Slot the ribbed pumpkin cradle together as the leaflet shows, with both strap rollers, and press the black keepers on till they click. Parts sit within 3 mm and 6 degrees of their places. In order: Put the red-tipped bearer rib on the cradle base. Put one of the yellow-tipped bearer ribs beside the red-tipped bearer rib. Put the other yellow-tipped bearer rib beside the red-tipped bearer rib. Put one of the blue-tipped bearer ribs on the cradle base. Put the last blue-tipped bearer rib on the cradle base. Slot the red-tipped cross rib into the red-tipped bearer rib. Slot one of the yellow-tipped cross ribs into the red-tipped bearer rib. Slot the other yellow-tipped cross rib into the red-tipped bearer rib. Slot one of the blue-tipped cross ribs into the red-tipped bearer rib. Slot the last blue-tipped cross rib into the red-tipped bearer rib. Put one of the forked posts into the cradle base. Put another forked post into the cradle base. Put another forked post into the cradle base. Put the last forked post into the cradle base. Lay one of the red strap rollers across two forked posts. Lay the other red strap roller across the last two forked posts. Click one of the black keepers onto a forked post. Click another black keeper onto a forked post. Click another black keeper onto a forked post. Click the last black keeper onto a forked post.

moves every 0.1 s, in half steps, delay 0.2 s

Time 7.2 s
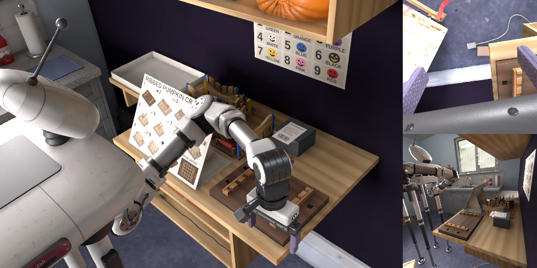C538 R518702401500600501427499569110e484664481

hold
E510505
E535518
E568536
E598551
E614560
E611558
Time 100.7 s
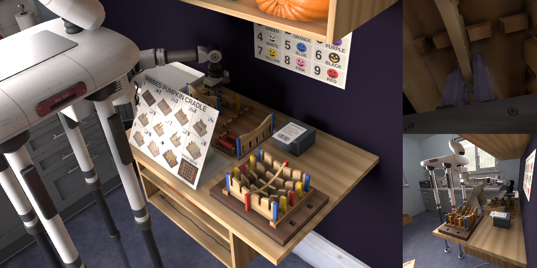C538 R489753633499600500427499432009e401689620

R500414500
R500406500
R500408500
R500420500
R500434500
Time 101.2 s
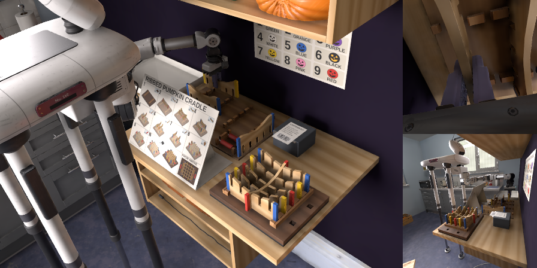C538 R489732633499600500427500432009e401678620

R500454500
R500470500
R500486500
hold
hold
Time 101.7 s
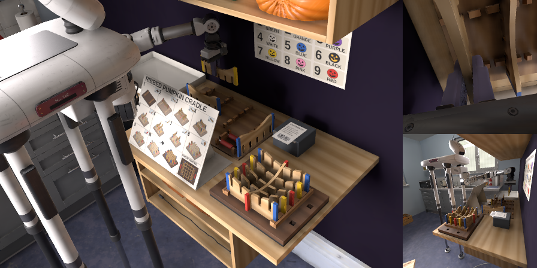C538 R489721633499600500427499432009e401672620

R510500480500494500500
R520500459500488500500e517504502
R535502435502480501500
R544502417500474500500
R549502406500472500500
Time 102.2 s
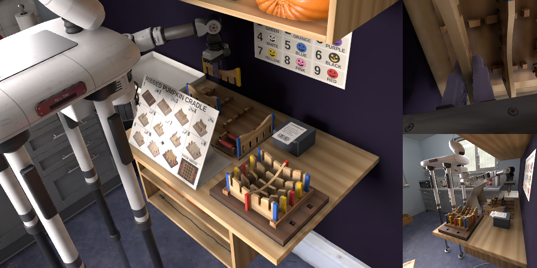C538 R493721625499600500433500426009e405672620

R549500401498472499500
R550502400498472499500
R550502400500470500500
R552502401500470500500
R552500401500470500500
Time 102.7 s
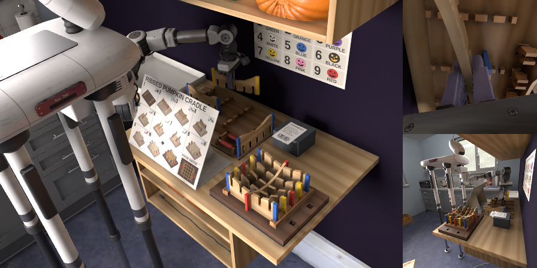C538 R507721599499600500455500411009e420669619

R550500400498470499500
R550500400499470497500e576498477
R546502398501470498500
R543502396500470500500
R536502395498470499500
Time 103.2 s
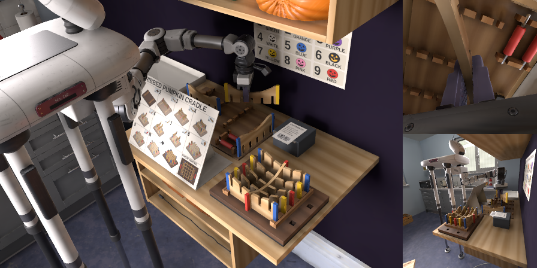C538 R519722576499600501479501402009e436667615

R530500394498470499500
R523500391500470500500
R518500388500470500500
R510502389500470500500
R505502391498470499500
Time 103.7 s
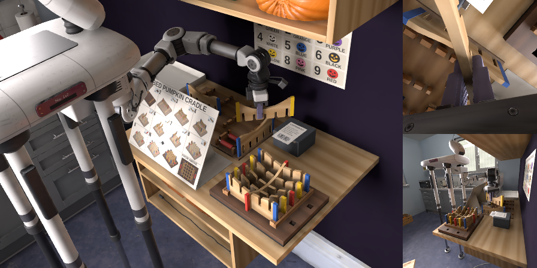C538 R528722544499600501509501400009e460664602

R502500389498470499500
R500500388500472500500
R500500388500472500500e559496435
R500502388500470500500
R500502388498470499500
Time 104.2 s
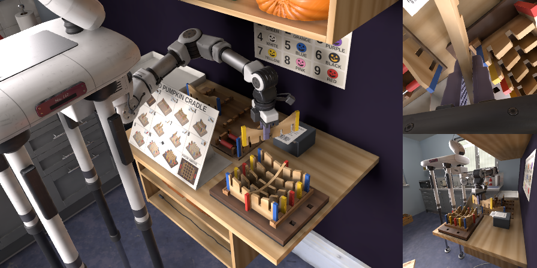C538 R529723515499600501536501407009e476661586

R500502388499470497500
R499500390501472498500
R498500396500474500500
R500500411498476499500
R500500428498480499500
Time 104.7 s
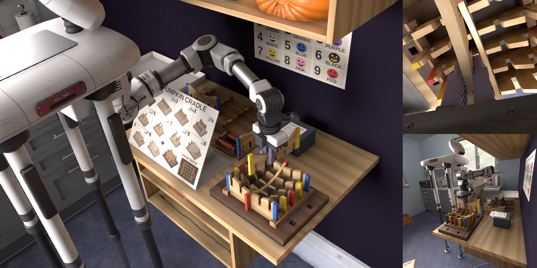C538 R529723485500600501559501419009e488660565

R501500449500486500500
R501500467500492500500
R499500484
hold
hold
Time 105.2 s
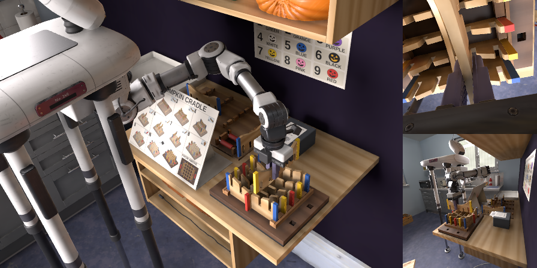C538 R529723473500600501568501427009e492659554

hold
R500518500
R500538500
R500550500
R500552500
R500550500
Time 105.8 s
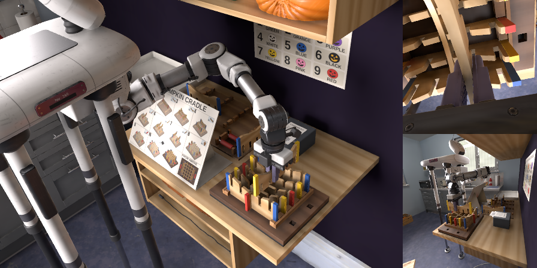C538 R529729473500600501568501427009e493663555

R500548500
R500540500
R500532500
R500528500
R500526500
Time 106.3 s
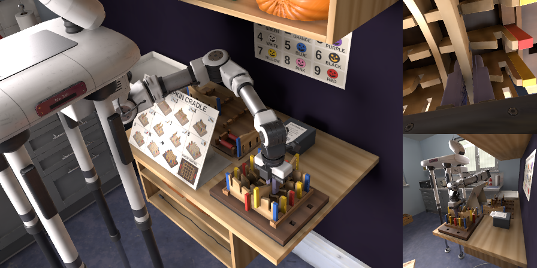C538 R529741473500600501568501427009e494668554

R500526500
R500526500
R500526500
R500522500
R500512500
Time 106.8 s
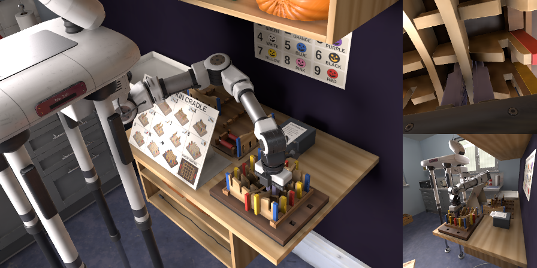C538 R529748473500600501568501427009e495672554

hold
hold
R500502500500500500512
hold
hold
hold
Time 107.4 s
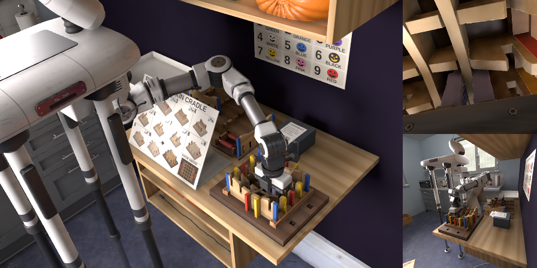C538 R529750473500600501568501427012e495673554

hold
hold
R500488500
R500468500
R500442500
R500416500
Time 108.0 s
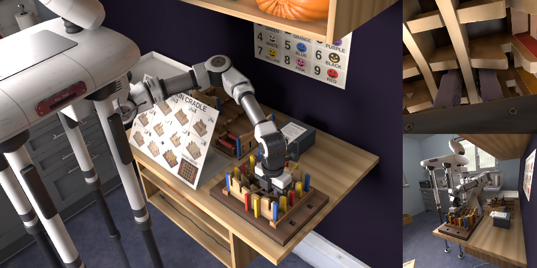C538 R529749473500600501568501427021e495672554

R499400506
R498394517500504500500e485454517
R492414543500512500500e479466539
R485450575502520501500
R481480600502526501500
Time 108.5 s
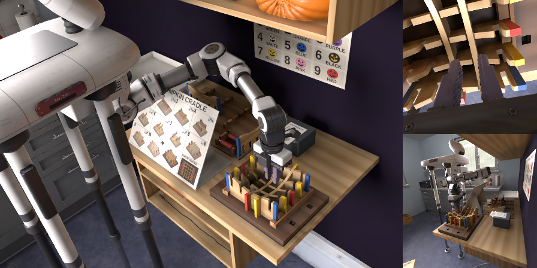C538 R528723477500600501565500424021e491660559

R481494611500530500500
R481500611499530502500
R479502610499530502500
R479502610502530501500
R481502611502530501500
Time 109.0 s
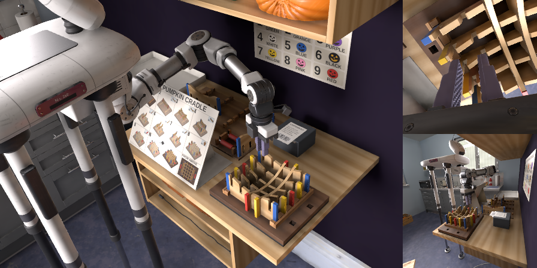C538 R522721505500600500543500410021e478659583

R481500609500530500500
R479502610500530500500
R475502608502530501500
R471500608502530501500e422520557
R464500605502530501500
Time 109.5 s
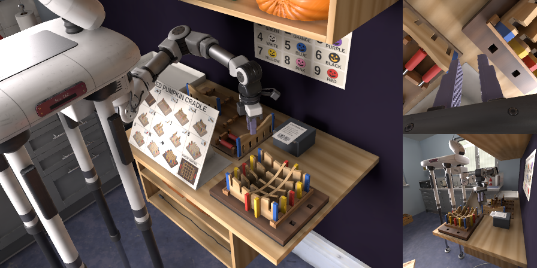C538 R516721534500600501516501401021e458662603

R456502603500530500500
R446502596499532502500
R437500591501532503500
R429500585502532501500
R421500579500530500500
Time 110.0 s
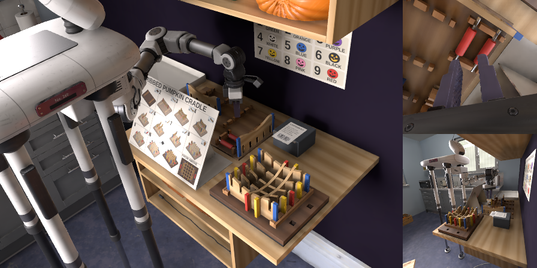C538 R503721561499600500487500401021e433667616

R417502573500530500500
R413500571502530501500
R412500568501530503500e383528502
R413500568499530502500
R412502570499530502500
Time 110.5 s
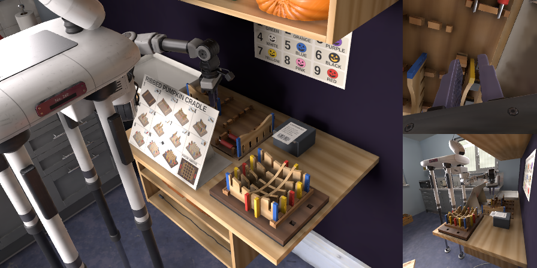C538 R481721580500600500460500408021e401672620

R412502570502530501500e380504472
R412500568502530501500e385484461
R416500565500528500500e394494456
R424500558499526502500
R437500551499522502500
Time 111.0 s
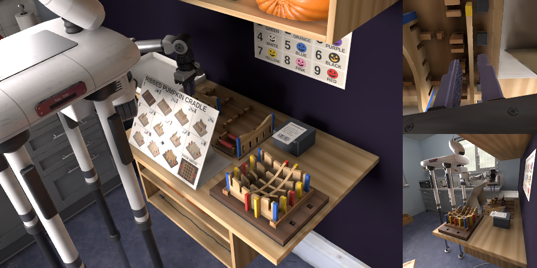C538 R458722598500600500437500423021e369675611

R452502539502516501500
R466502528502512501500e464496478
R481500515e482484487
R492498507
R499500502500500500500
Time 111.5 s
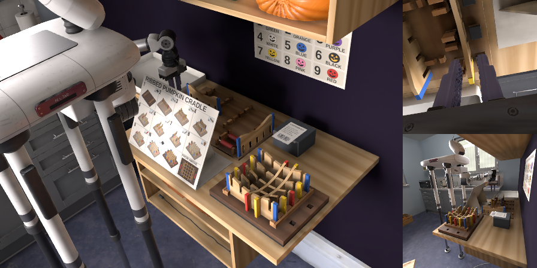C538 R446722607499600500427499432021e357676604

hold
hold
Re499484497
Re494454490
Re496432485
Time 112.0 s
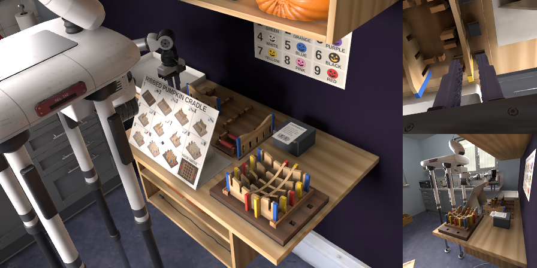C538 R446722608499600500427499432021e357674604

Re498424481
R500498500e501426480
Re506428479
Re507440481
hold
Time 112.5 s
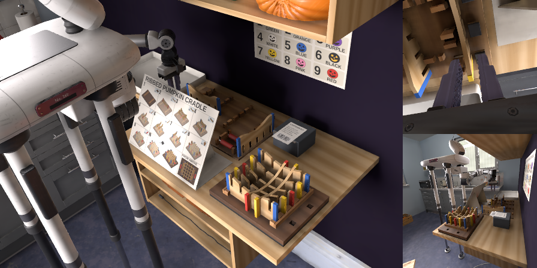C538 R446722607499600500427499432021e357655599

R500500500
hold
hold
R497516510
R495536520
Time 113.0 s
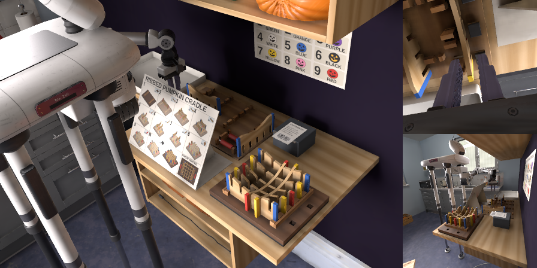C538 R446722607499600500427499432021e357652598

R492558530
R493572532
R495578524
R496578512
R498572504
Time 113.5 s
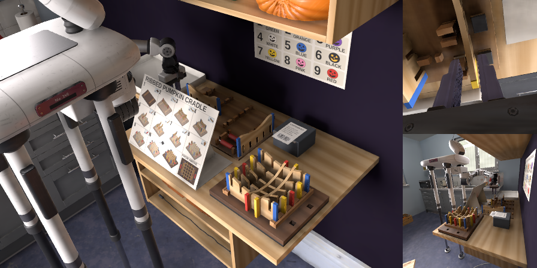C538 R444737614499600499427499432021e357660601

R499562502
R500544500
R500530500
R500514500
hold
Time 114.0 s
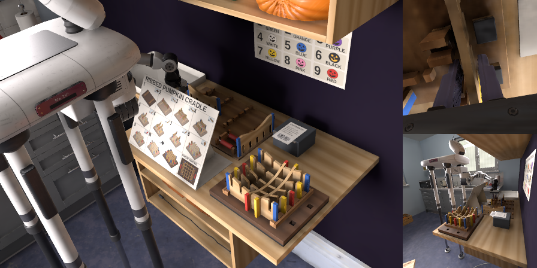C538 R444752614499600500427499432021e359667604

hold
hold
R500500500500498500480
hold
R500500500500500500500
hold
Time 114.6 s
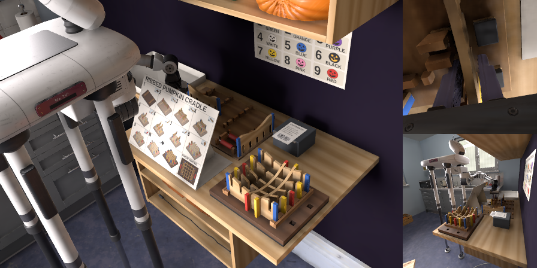C538 R444752614499600500427499431021e359667604

hold
hold
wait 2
R500490500
R500472500
R500448500
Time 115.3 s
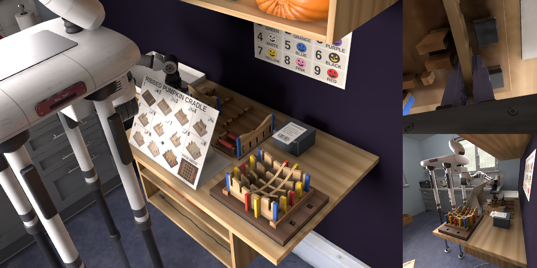C538 R444752614499600500427499432009e359667604

R500424500
R500408500
R500404500
R500414500
R500428500
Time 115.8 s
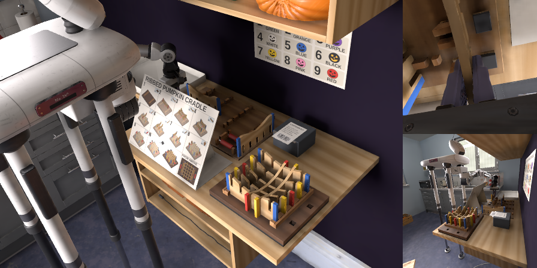C538 R444734615499600500427500432009e357656600

R500446500e496500496
R500464500e494520504
R500480500e496518504
hold
hold
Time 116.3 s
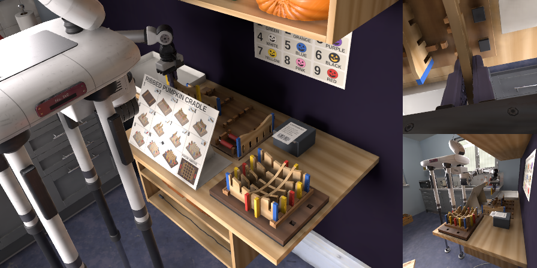C538 R444719614499600500427499432009e356655598

R500500500
hold
R509500496500504500500
R526500488500508500500
R550500480500514500500
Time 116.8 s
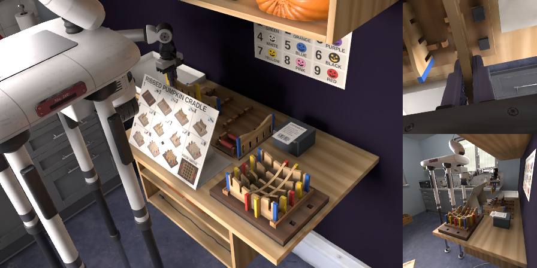C538 R444718614499600500426499432009e356656599

R575502470500522500500
R590502462500526500500
R596500460498528499500
R598500460498528499500
R599502458501530498500
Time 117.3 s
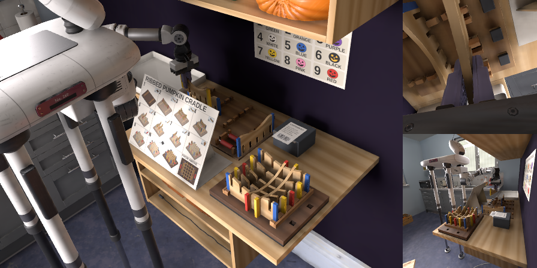C538 R464719606499600500415499448009e375655609

R599502458501530498500
R599500458499528497500
R599500458498528499500
R598502460500530500500
R596502454501530498500
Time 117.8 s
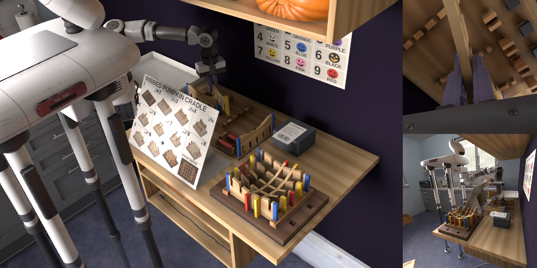C538 R488719597499600500405499470009e398655616

R591500447501530498500
R585500437500532500500
R576502428498534499500
R564502416499534497500
R551502407501532498500
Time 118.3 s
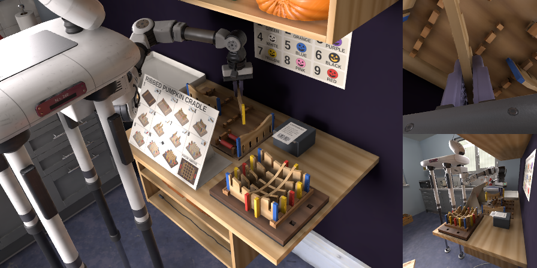C538 R514720581499600500400499502009e431657614

R538500401500532500500
R524500398498530499500
R517502394498530499500
R512502394500530500500
R510500394500528500500
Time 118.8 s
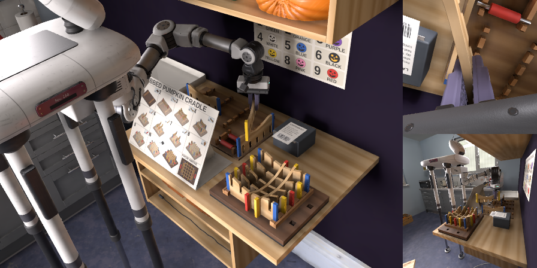C538 R524720554500600501405499531009e451658606

R510500394498528499500
R510502394498530499500
R510502394500530500500
R510500395500528500500
R511500398498526499500
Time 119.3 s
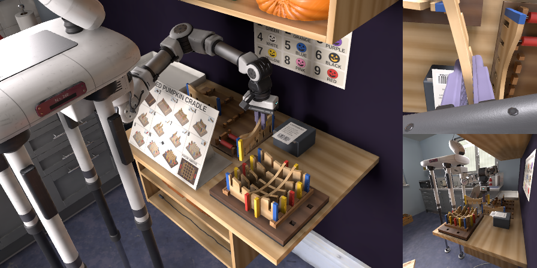C538 R527720529500600501415499553009e464658597

R509502411498524499500
R508502426500520500500
R506500443500516500500
R504498460498512499500
R502500479
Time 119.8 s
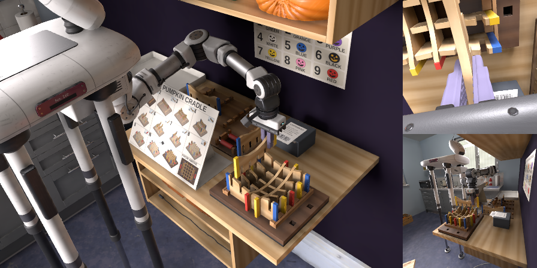C538 R529721505500600501429499570009e479659581

R502500492499502502500
hold
hold
hold
R500518500
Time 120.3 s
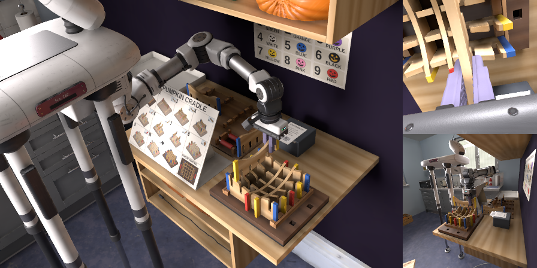C538 R530721501499600501432499573009e482660577

R500538500
R500550500
R500552500
R500550500
R498546499
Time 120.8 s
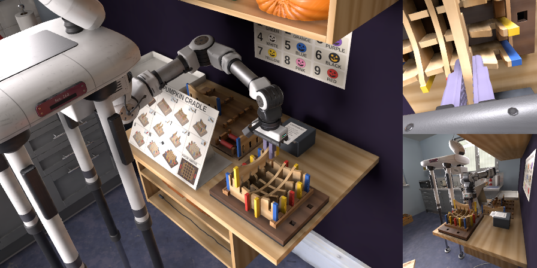C538 R530730501499600501432499573009e483664577

R500538500
R500532500
R500528500
R500528500
R500528500
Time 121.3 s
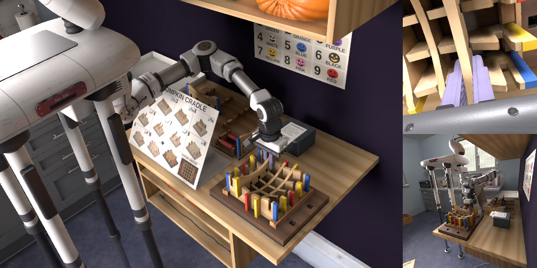C538 R530740501499600501432499573009e484669577

R500526500
R500524500
R500522500
R500512500
R500504500
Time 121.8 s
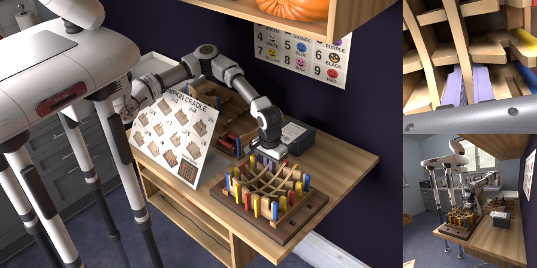C538 R530747501499600501432499573009e485673577

hold
hold
R500502500500500500512
hold
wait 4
R500488500
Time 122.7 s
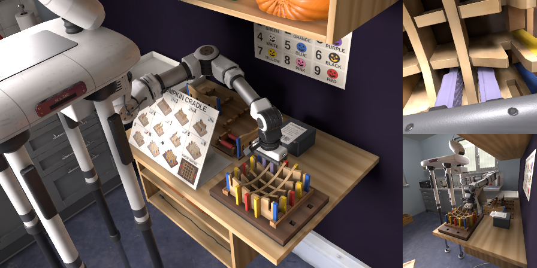C538 R530748501499600501432499573021e485673577

R500468500
R500440500
R500414500
R496402512500496500500
R489404530500490500500
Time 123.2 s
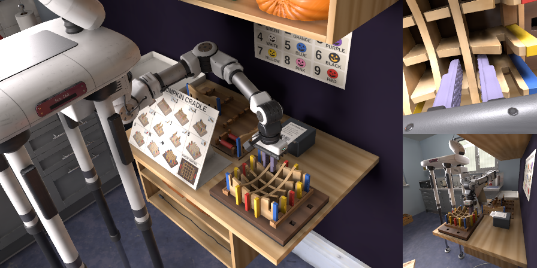C538 R530736501500600500432499573021e484667577

R482428558500480500500
R475462586500470500500
R469488603500466500500
R467498607502464501500
R467502607501462503500
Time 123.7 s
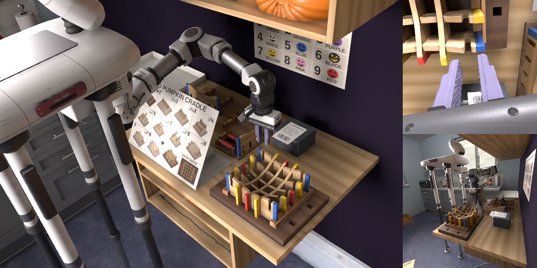C538 R524721518500600500418500558021e471658591

R467502607499462502500
R464502607500462500500
R464502607500462500500
R463500607500462500500
R459500605502464501500
